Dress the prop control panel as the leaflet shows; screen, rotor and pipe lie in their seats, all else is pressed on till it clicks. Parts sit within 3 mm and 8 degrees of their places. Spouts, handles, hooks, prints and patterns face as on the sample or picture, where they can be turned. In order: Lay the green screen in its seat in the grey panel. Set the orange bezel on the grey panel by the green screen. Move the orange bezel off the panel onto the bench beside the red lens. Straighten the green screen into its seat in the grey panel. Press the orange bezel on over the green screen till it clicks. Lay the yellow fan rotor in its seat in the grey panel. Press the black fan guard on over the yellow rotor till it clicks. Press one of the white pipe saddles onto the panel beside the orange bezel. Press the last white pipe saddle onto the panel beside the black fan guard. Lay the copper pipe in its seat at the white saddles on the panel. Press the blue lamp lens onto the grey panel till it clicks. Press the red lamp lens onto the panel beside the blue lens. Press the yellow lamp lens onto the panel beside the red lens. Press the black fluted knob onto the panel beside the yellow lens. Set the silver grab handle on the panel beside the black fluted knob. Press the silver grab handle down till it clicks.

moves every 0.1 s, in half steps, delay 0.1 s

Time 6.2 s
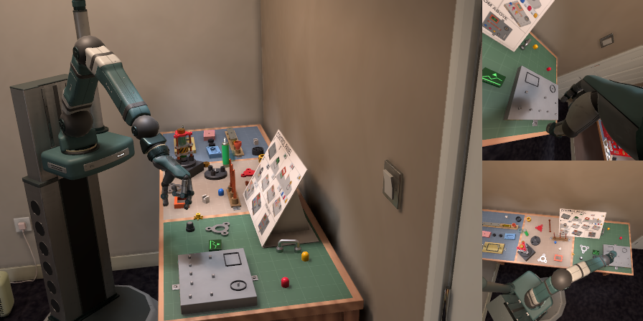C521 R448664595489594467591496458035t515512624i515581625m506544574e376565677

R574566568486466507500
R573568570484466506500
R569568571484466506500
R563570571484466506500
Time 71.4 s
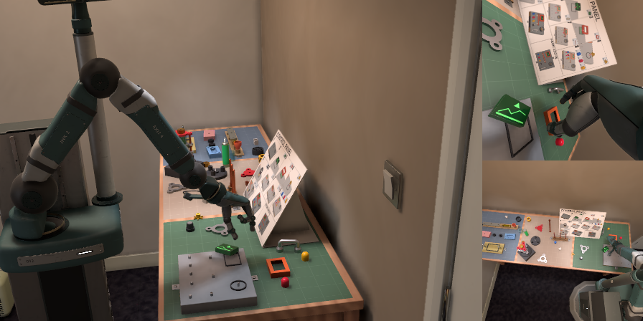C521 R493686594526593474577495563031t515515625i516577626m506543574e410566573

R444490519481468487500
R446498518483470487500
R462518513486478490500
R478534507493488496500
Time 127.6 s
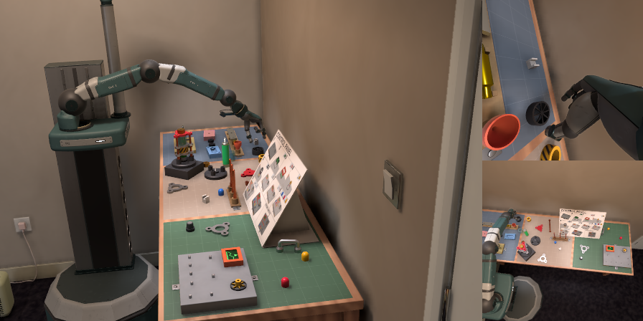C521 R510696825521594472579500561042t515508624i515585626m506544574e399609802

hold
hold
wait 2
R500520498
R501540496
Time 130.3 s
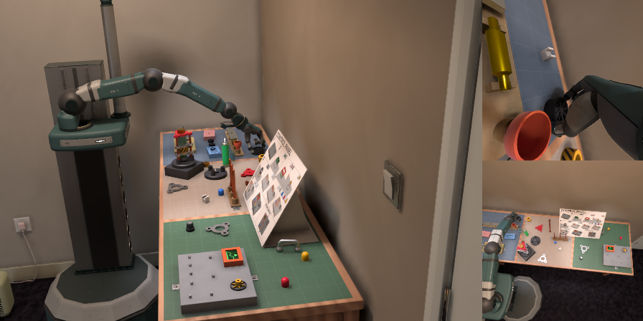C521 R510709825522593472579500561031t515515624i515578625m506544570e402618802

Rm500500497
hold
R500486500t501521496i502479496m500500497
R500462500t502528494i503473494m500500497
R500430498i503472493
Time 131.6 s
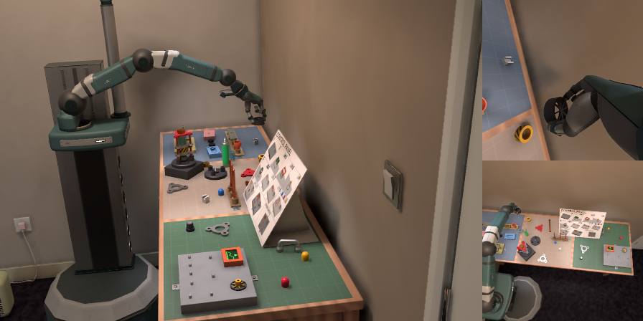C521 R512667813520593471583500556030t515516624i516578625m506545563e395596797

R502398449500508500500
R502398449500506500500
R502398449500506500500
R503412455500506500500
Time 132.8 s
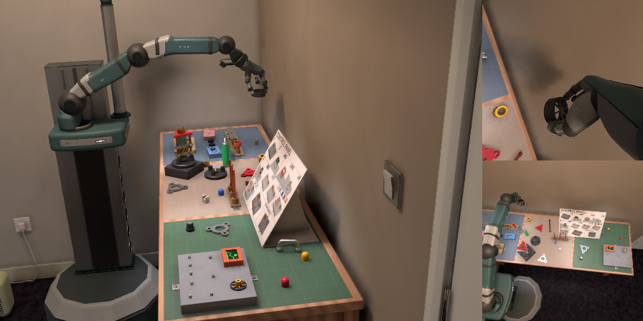C521 R513634797517593469587500549030t515516624i516578625m506545563e392590790

hold
B502500500
B506500498
Rt503528493m500500499 B513500496
B521500494
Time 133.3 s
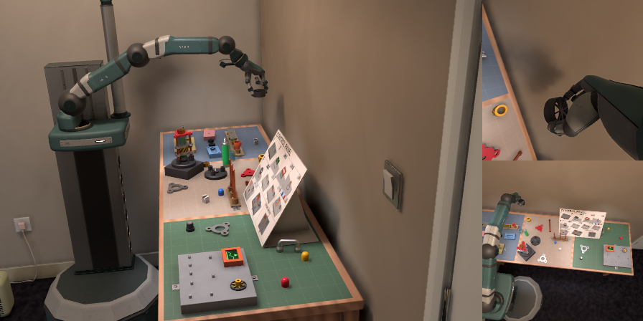C521 R513634795517593469587500549030t515516624i516578625m506545563e392590789

B528500492
B535500489
B541499487
B547499486
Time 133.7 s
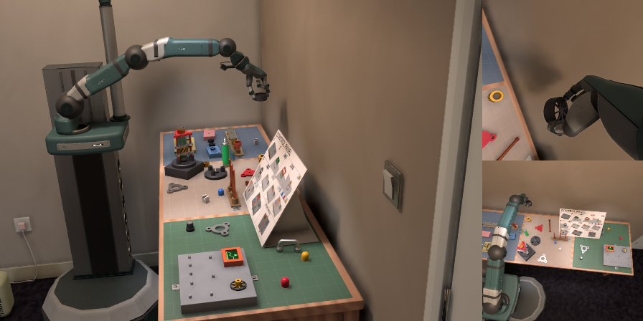C521 R514634778517593468588500547030t515516624i516578625m506545562e393590776

B553499486
B558499485
B562499482
B566499481
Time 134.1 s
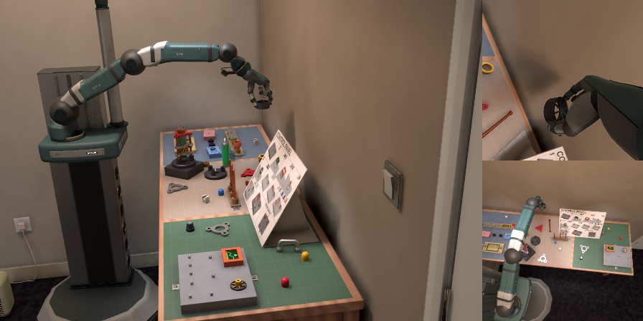C521 R515634747515593467590500543030t515516624i516578625m506545562e394590752

B570499480
B573499479
R499500496 B574498478
B576498477
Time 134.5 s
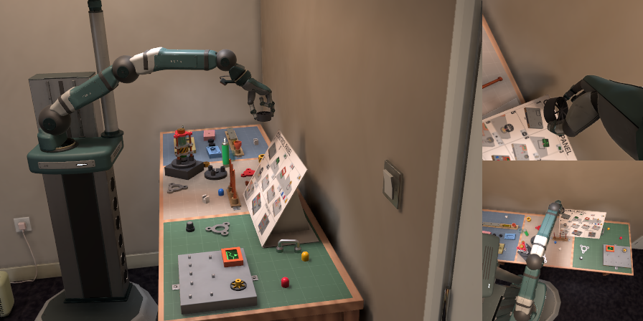C521 R514634706513593467593500537030t515516624i516578625m506545562e394590720

B577498478
B577499480
B576499479
B575498478
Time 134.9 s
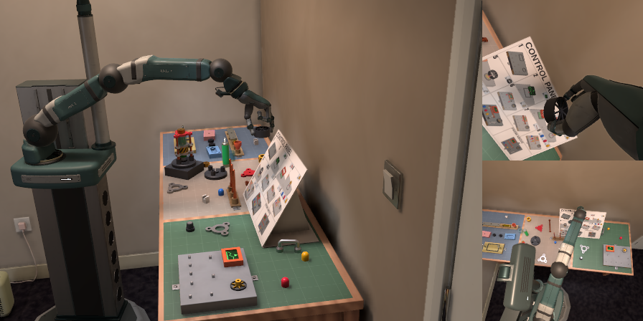C521 R511634663511593466595500531030t515516624i516578625m506545562e391590683

B573498477
B569499481
B566499483
R501498506 B562499482
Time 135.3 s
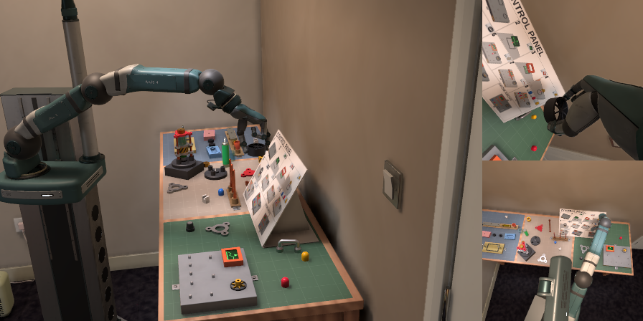C521 R505634622509593465597500526030t515516624i516578625m506545562e387590649

B557499482
B552499485
B546499487
Rt504529493 B540499489
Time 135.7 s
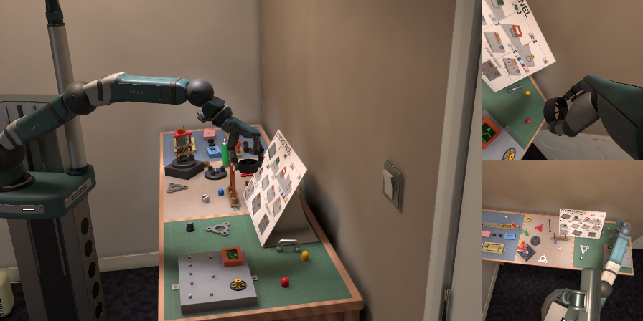C521 R498634590507593465598500521030t515516624i516578625m506545562e382590622

B533499491
B526500494
B519500496
B513500496
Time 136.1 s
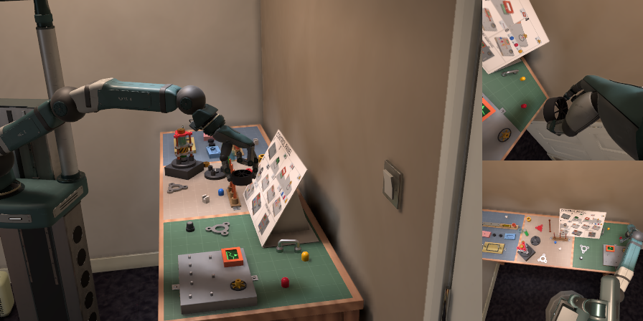C521 R494634573506593465598500519030t517516624i516578625m506545562e378590606

hold
hold
hold
hold
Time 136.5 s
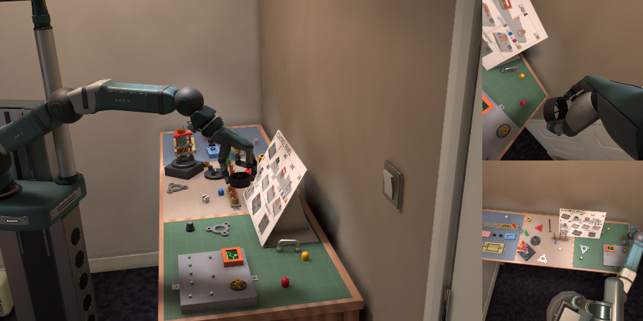C521 R494634570506593465598500518030t517516624i516578625m506545562e377590603

hold
hold
Rt501529493
hold
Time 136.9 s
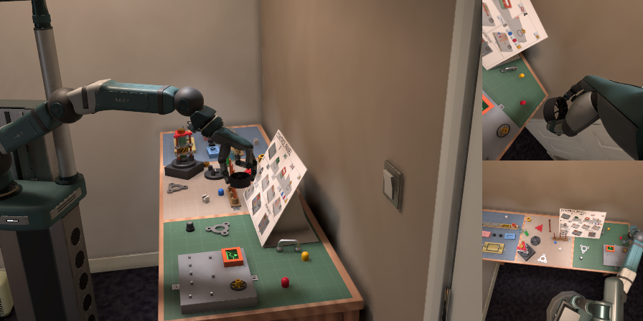C521 R493634570506593465598500518030t517516624i516578625m506545562e377590603

hold
R498524493500502500500
R496552484
R492582473500504500500
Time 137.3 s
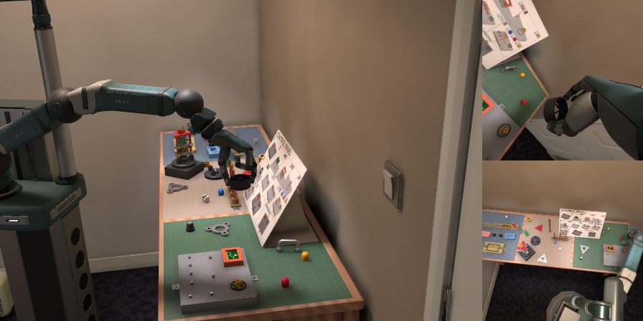C521 R493637569506593465599500517030t516516624i516578625m506545562e377590602

R489596468500506498500
R489606468500506498500
R489608468500504500500
R488610466500504500500
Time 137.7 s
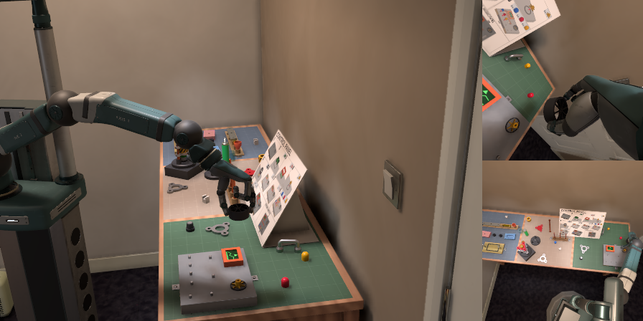C521 R491657563505593465599499514030t516516624i516578625m506545562e377591600

R488610466500506498500
R487608468500506498500
R489604470
R493586480498502500500
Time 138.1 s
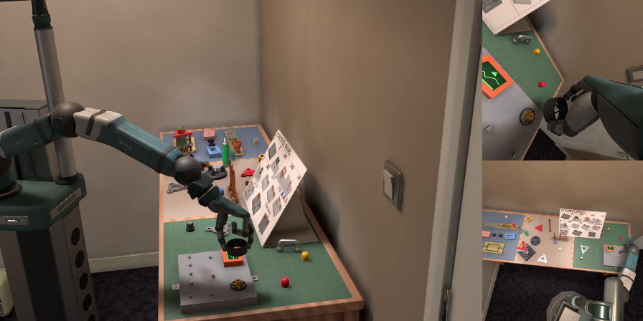C521 R489679556504593465600499510030t516516624i516578625m506545562e380598596

R496564491
R498532500
R500512502
hold
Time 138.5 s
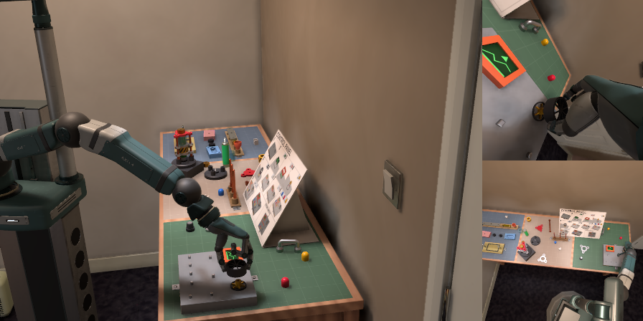C521 R488691554504593464600499509030t516516624i516578625m506545562e382605594

hold
R500498500
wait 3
R502518499
R505538495500498502500
R505544495
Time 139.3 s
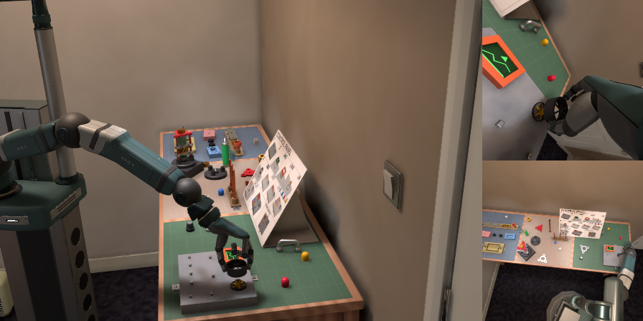C521 R489692554504593464600499509030t516516624i516578625m506545562e382606594

R503536497
R500528500
R498526501
R500516500
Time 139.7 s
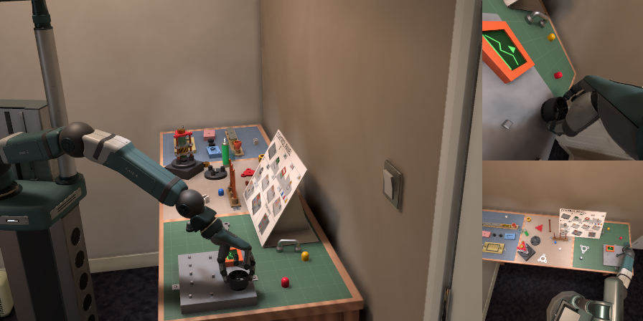C521 R489700553504593464599500510030t516516624i516578625m506545562e384612593

hold
R498506500500500500500
hold
hold
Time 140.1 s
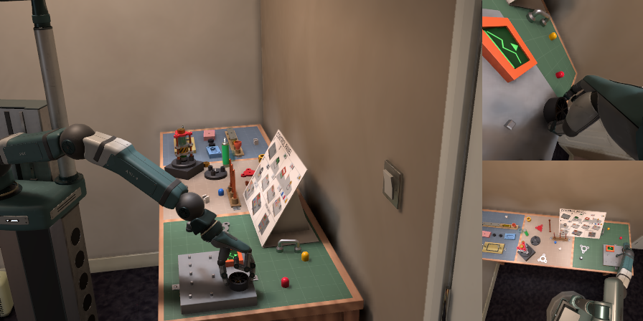C521 R490701553504593464599500510030t515516624i516578625m506545562e384613593

R500506502
hold
hold
hold
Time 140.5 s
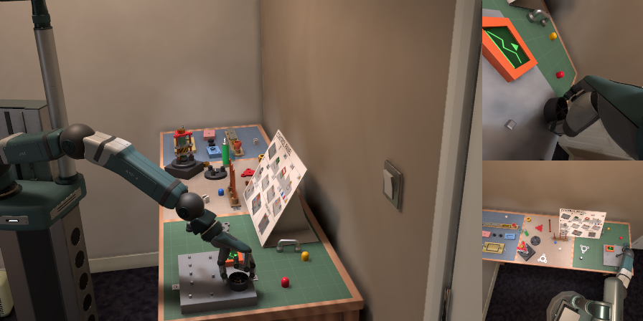C521 R490701553504593464599500510030t514516624i516578625m506545562e384613593

R500500500
R498494501498498500500
hold
R500496502497498497500
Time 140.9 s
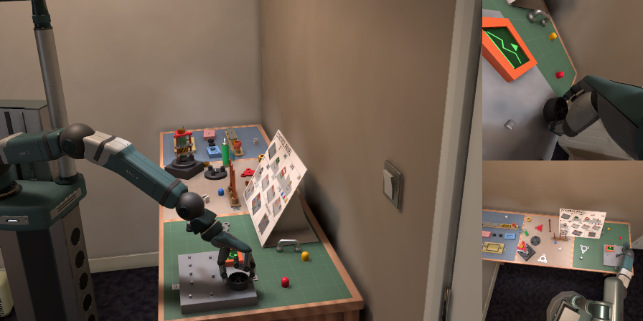C521 R489701553504593463599500511030t515516624i516578625m506545562e384612593

R500498502497496497500
R500500502497496497500
R498500501496496499500
R498500501496498499500
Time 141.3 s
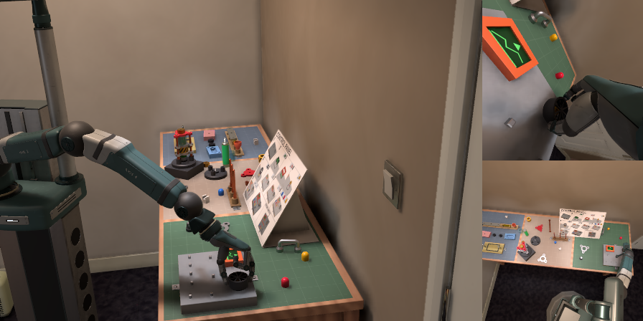C521 R489700553506592461599499513030t515516624i516578625m506545562e384611594

R498500501497498497500
R500500502497498497500
R500498502496496499500
R500498502496496499500
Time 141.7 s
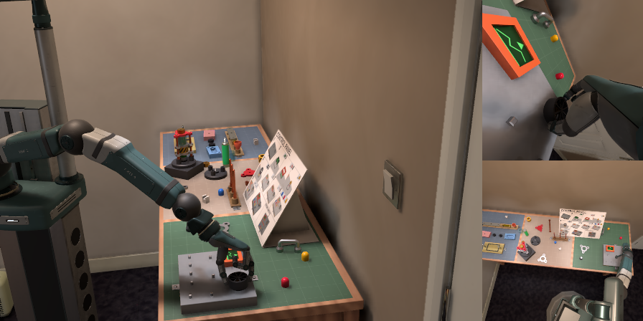C521 R489700554509591459599497515030t515516624i516578625m506545562e384610594

hold
R498500500497498497500
R498506500
R498512500498498500500
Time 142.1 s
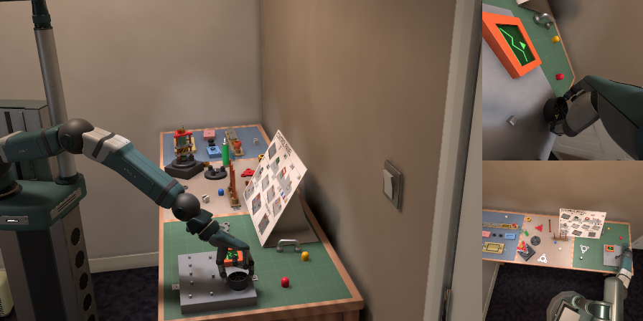C521 R489700554510590457599497517030t515516624i516578625m506545562e384609594

hold
R500504500
hold
hold
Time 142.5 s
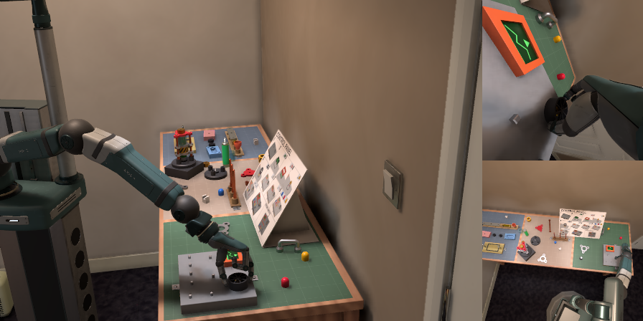C521 R489701554511589456598497518030t515516624i516578625m506545562e384610594

hold
Rt504529493
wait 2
R500514500t505532491i503468491
R500524500t505533491
R500532502t505534491
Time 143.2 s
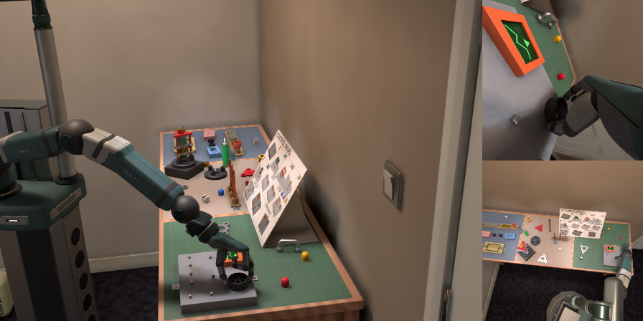C521 R489702554511589456598497518030t515516624i515577625m506545562e384610594

R500540500i504468491
R500540500t504533491i505467490
hold
R500536498
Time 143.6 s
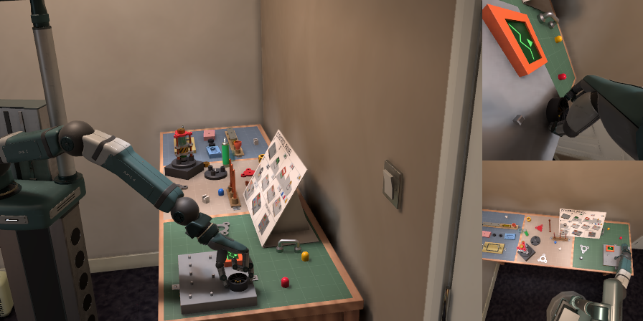C521 R489703554512589456598496518030t512517624i513578625m506545562e384611594

hold
R500534500
R500524500
R500514500
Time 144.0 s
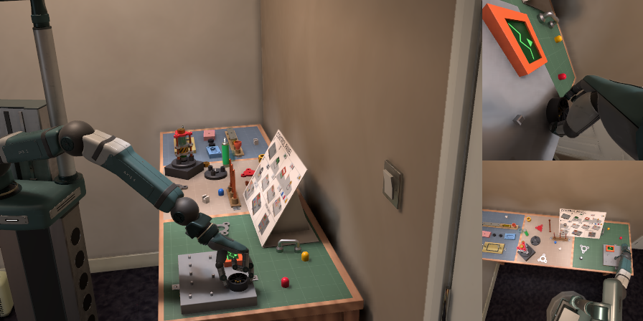C521 R489703554512589456598496518029t512517624i514578625m506545562e384611594

R500502500
R500494500
R500494500
hold
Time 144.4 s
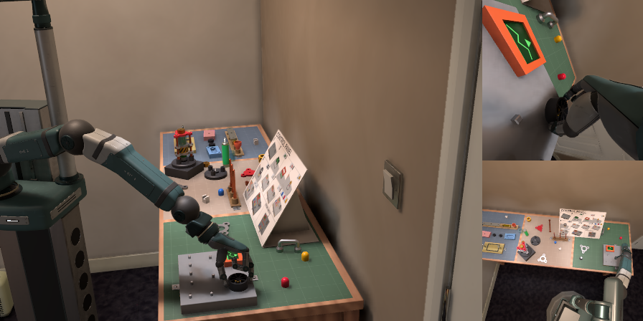C521 R489702554511589456598497518030t514517624i516578625m506545562e384610594

hold
Rt501517497i501483497
Rt500501500i500500501
Rt500498500i500502500
Rt500496500i500504500
Rt501490500i500508500m500499503
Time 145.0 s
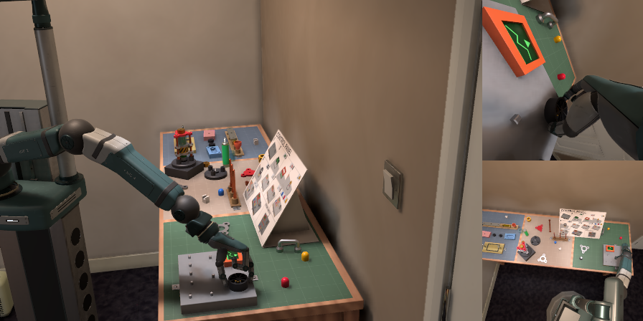C521 R489702554511589456598497518033t514514624i516580626m506545562e384610594

Ri500508500m500499507
Rt501495500i500503500m500499509
Rt501500500m500499507
Rm500500505
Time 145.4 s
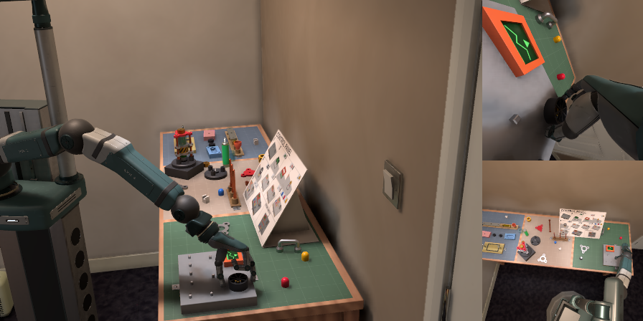C521 R489701554511589456598497517044t515506624i516587626m506543570e384609594

hold
hold
R500500500501500502500m500500501
R501500502501500504500
R501502502503500505500
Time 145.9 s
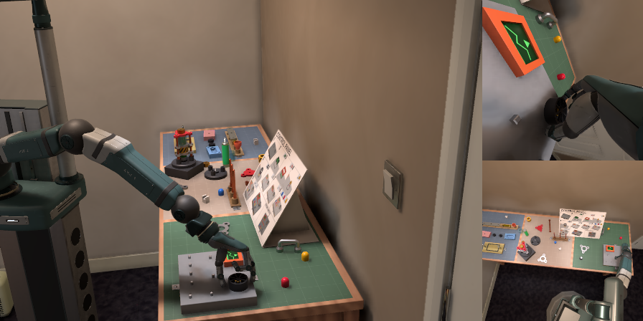C521 R489702554510590457598497517042t515508624i516586626m506543574e384610594

R501502502503500505500
hold
hold
hold
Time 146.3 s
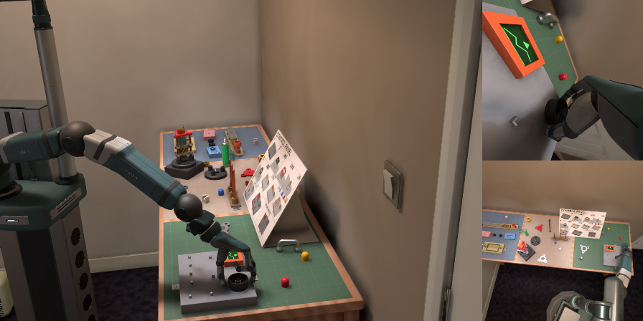C521 R489702554507590458598500517042t515508624i516586626m506543574e384611594

Rt500505500i500496500
hold
Rt499505500i499496500
Rt499504500i499496500
Rt500504500i500496500
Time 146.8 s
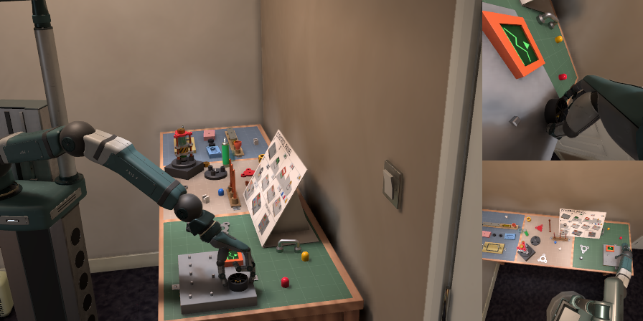C521 R489702554507590458598500517035t515512624i515582626m506543574e384611594

Ri500495500
Rt500498500i500495500
Rt500503500
Rt501512499i501489498m500500498
Rt501521497i502482496m500500497
Rt501522497i502480496m500500497
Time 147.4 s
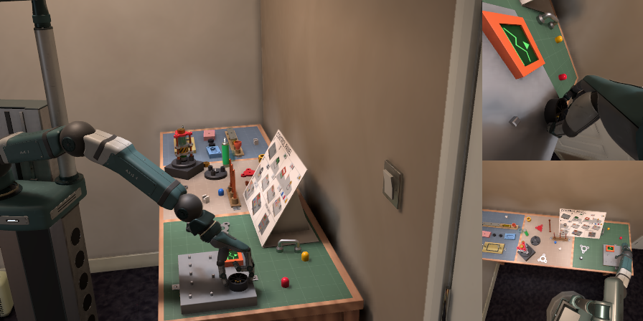C521 R489702554507590458598500517031t515514624i515577625m506543573e384611594

Rt501523496i502478496m500500497
Rm500500497
Rm500500497
Rm500500497
R500498500502502500500
R500498500504504501500m500500497
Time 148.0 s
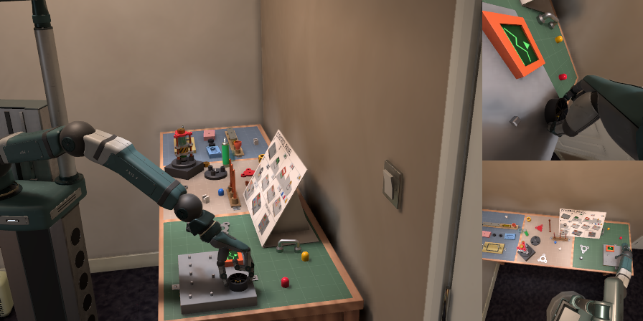C521 R489702554507590458598500517030t515515624i515577626m506543567e384611594

R500498498506508499500
R500498498508508500500m500500497
R500498498508508500500
R500498498508508502500
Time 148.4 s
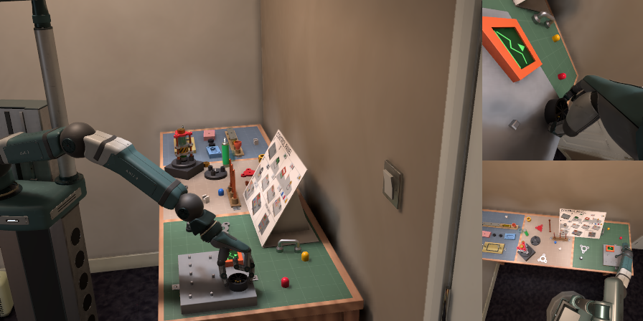C521 R489702554505592462599500513030t514515624i515577626m506544564e384612594

R500498498508508502500t504522496m500501499
R500498498508510500500
R499498496508510500500
R499498496508510500500
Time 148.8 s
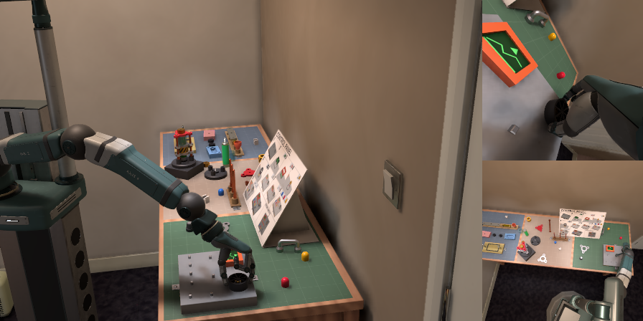C521 R490702554502594467600500506031t513515624i515576626m506544563e385613594

R499498496508508500500
R499498496508508500500
R499498496508510500500
R499498496508510500500
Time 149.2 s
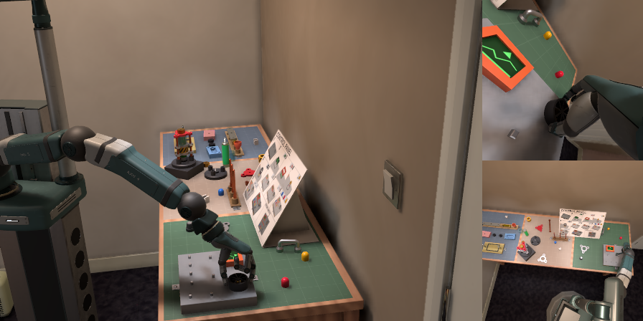C521 R490702554500596472600500501031t512515624i515576626m506544563e385614593

Rt507523496i502480496m500501500
hold
hold
hold
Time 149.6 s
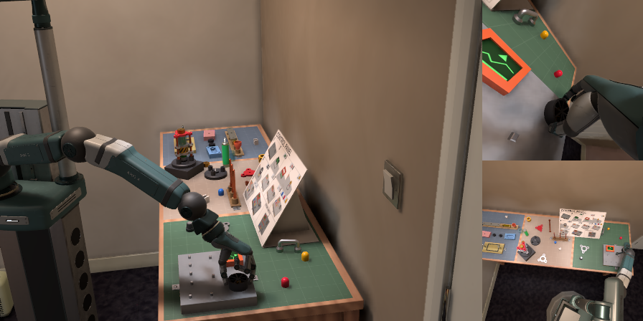C521 R490702554500597474600500497031t512515624i515576626m506545563e385615593

hold
hold
R499500498504504501500
R499500498506508499500
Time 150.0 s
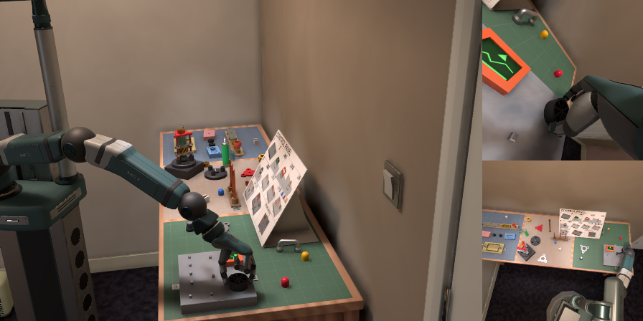C521 R490702554499597475600500497031t514515624i515576626m506545563e385615593

R499500498506508499500
R499500498506508499500
R499500498506510499500
R499500498508510500500t507524496
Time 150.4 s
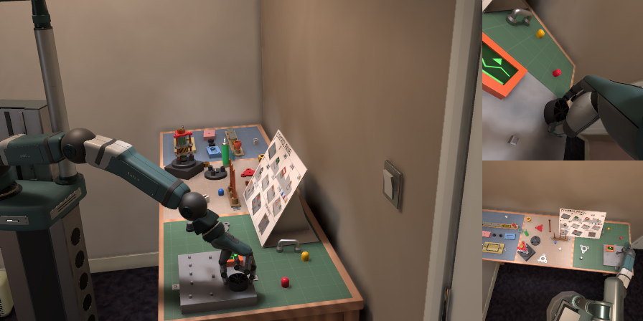C521 R490702554499598479600500492031t513515624i515576626m506545563e385616593

R499500498506510499500
R499500498506508499500
R499500498506508499500
R499500498506508499500
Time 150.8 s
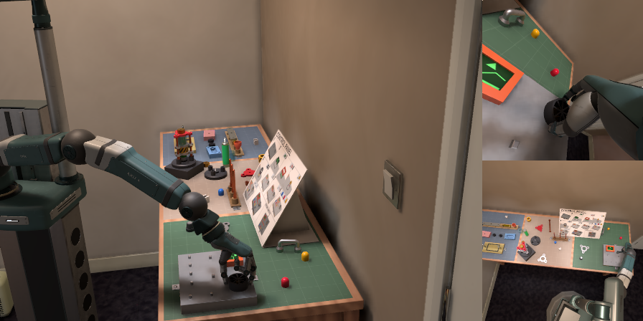C521 R490702554498599483599500486031t513515624i515576626m506545563e385616592

hold
R499500498
Rt508523496
hold
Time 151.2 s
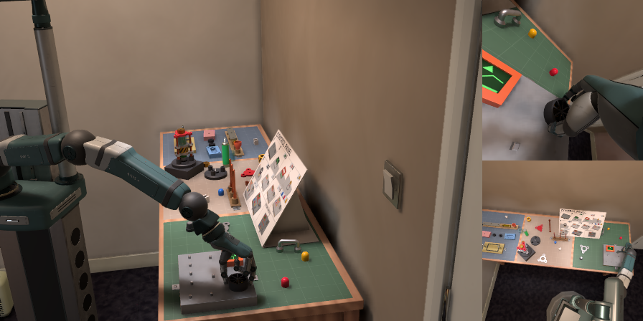C521 R490702554498599485599500483031t513515625i515576626m506545563e385617592

hold
R498498500
R500494500
hold
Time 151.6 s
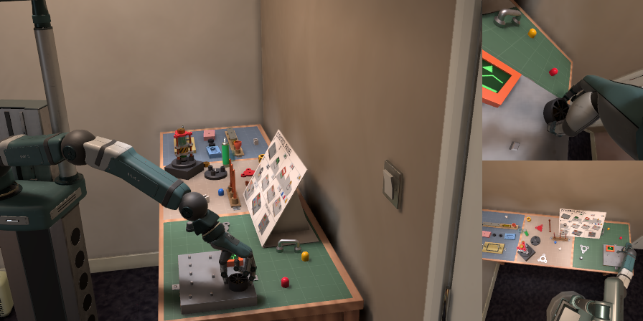C521 R490702554498599485599500483031t515515625i515576626m506545563e385616592

hold
hold
Rt503512498i501490498
Rt499500500i501500500
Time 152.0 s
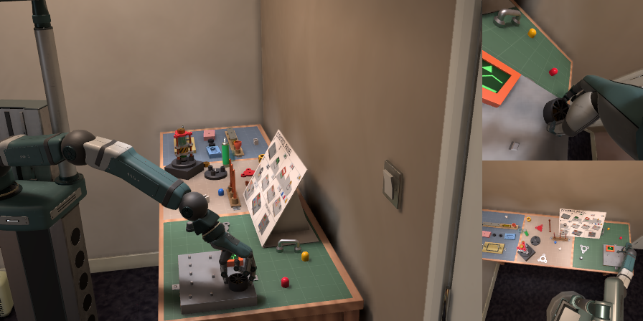C521 R490702554497599486599500483031t516514625i515576626m506545563e385617592

Rt500498500i500502500
Rt500496500i500504500
Rt500491500i500510500m500499503
R498498500m500499506
Rt500496500i500505500
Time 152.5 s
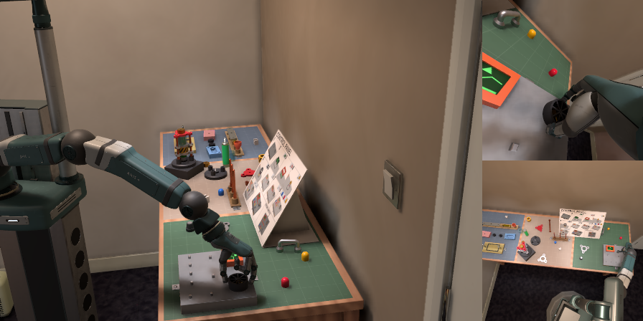C521 R490701554498599486599500483039t515510625i515582626m506545563e385616592

Rt500501500m500500506
Rm500500505
Rm500499505
hold
